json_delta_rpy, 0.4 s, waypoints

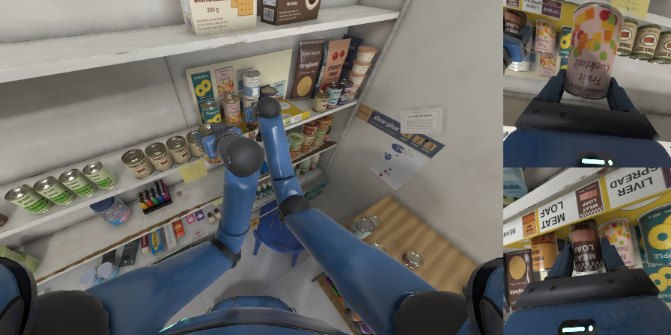R 773 -4 474, 76 21 -61, -26 97 0, 52. L 528 117 576, 80 46 -38, -50 87 0, 74. Base. Head 0 49. Camera 110 0 903, 66 0 -75, 0 -100 0

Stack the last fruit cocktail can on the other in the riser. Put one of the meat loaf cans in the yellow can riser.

{"right": {"position": {"x": -1.3, "y": 0.4, "z": -12.1}, "rotation": {"roll": 0.0, "pitch": -0.1, "yaw": 0.0}, "grip": 0.45}, "left": {"position": {"x": -1.3, "y": 0.2, "z": 1.4}, "rotation": {"roll": 0.1, "pitch": -0.2, "yaw": 0.0}, "grip": 0.68}, "base": {"forward": 0.0, "left": 0.1, "turn_left": 0.0}}
